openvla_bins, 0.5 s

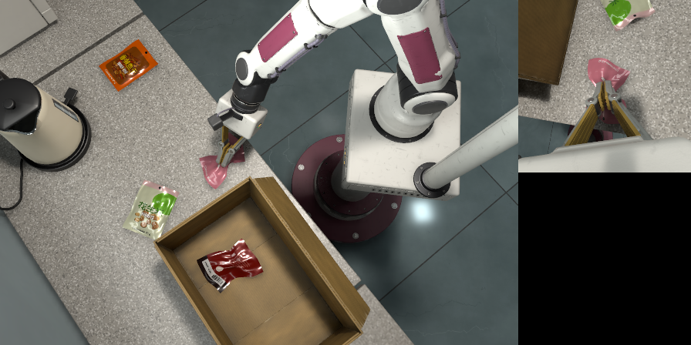R -85 -35 1111, -30 63 71, -83 -55 14, 2. Camera 1966, 0 -25 -97

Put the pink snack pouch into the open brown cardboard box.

120 125 80 124 122 128 2
